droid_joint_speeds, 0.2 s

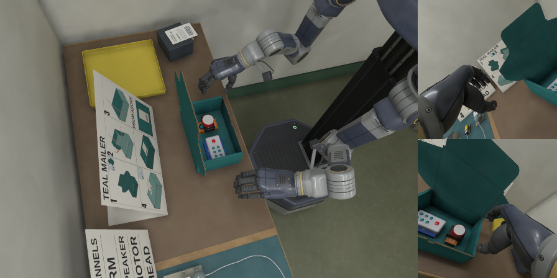R joints 10 13 -33 117 -13 -79 26, 493 -102 168, 27 5 -96, 96 -4 27, 70, tips 15 5 125, 23 89 126, 6 89 126, -10 40 66, -22 39 60. L joints -4 21 37 115 38 -86 -40, 511 258 233, 46 -18 -87, -83 27 -49, 48, tips 15 -15 124, 21 -78 126, 4 -78 125, -12 -78 122, -27 -79 110. Torso joints 594. Base. Camera 735 460 1058, -17 -39 -90, -96 28 6

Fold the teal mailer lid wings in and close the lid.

[0.60, -0.16, 0.34, 0.02, 0.94, 0.81, -1.16, 0.28, 0.000, 0.000, 0.000, 0.000, 0.000, 0.000, 0.000, 0.000, 0.000, 0.000, 0.000, 0.000, 0.000, 0.000, 0.000, -0.44, 0.59, -0.59, 0.28, -1.37, -0.36, 1.06, 0.69, 0.000, -0.026, 0.000, 0.000, 0.021, 0.000, 0.000, 0.019, 0.000, 0.000, 0.019, 0.000, 0.001, 0.022, 0.000, 0.000, 0.000, 0.000, 0.00]
